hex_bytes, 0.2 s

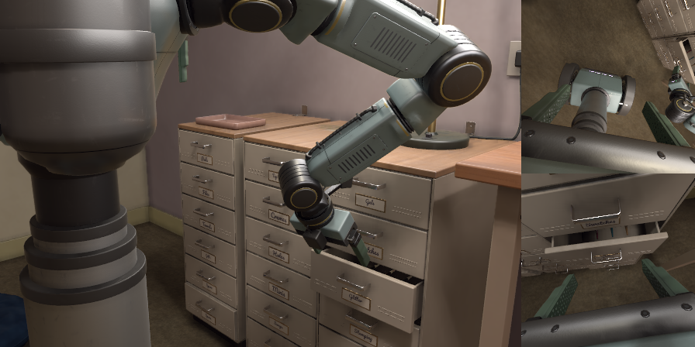R 156 389 888, 43 80 43, 74 -4 -67, 98. L -202 41 898, 0 100 0, 100 0 -7, 110. Camera 530, 0 25 97, 100 1 0

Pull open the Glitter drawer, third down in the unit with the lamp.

6AA7C99207D68A889A1BF800800800800800800000
